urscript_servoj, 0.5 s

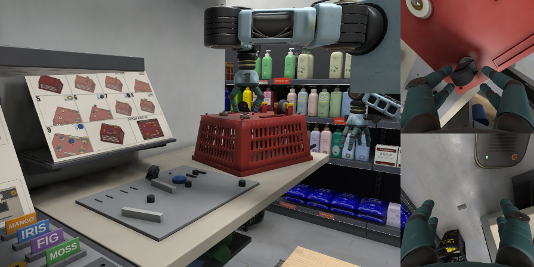R joints -12 15 7 126 18 -114 -87, 334 -301 46, 0 0 -100, 0 100 0, 112, tips 19 -66 131, 19 66 131, -19 66 131, -19 -66 131. L joints 91 57 -90 114 -89 90 -67, 434 213 215, 0 0 -100, -56 -83 0, 51, tips 18 33 131, 19 -34 131, -19 -32 131, -19 32 131. Torso joints 742. Base. Camera -363 887 303, 84 -51 -17, -52 -85 0
servoj([-0.2036, 0.2604, 0.1238, 2.1935, 0.3077, -1.9983, -1.5120]) # right
rq_move(0) # right
set_thumb([0.019, -0.066, 0.131]) # right
set_index([0.019, 0.066, 0.131]) # right
set_middle([-0.019, 0.066, 0.131]) # right
set_ring([-0.019, -0.066, 0.131]) # right
servoj([1.5937, 1.0011, -1.5770, 1.9923, -1.5565, 1.5753, -1.1716]) # left
rq_move(138) # left
set_thumb([0.018, 0.033, 0.131]) # left
set_index([0.019, -0.034, 0.131]) # left
set_middle([-0.019, -0.032, 0.131]) # left
set_ring([-0.019, 0.032, 0.131]) # left
set_torso([0.742])
set_base([0.000, 0.000, 0.0000])

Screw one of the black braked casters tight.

servoj([-0.2062, 0.2599, 0.1226, 2.1897, 0.3061, -1.9917, -1.5127]) # right
servoj([1.5908, 0.9374, -1.5793, 1.9790, -1.5555, 1.5705, 0.1096]) # left
rq_move(139) # left
set_thumb([0.018, 0.034, 0.131]) # left
set_middle([-0.019, -0.033, 0.131]) # left
set_ring([-0.019, 0.034, 0.131]) # left
set_torso([0.744])
set_base([0.000, 0.000, 0.0002])
